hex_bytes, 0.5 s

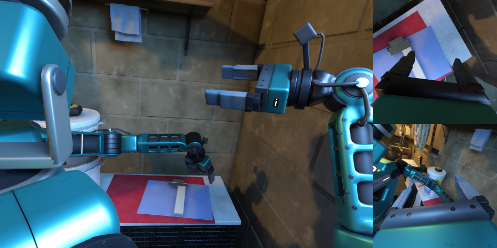R 73 36 385, -89 7 45, 38 -42 82, 94. L 111 464 704, 28 89 36, 79 0 -61, 94. Camera 621, 3 32 95, 100 -9 0

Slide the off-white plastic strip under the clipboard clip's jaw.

done
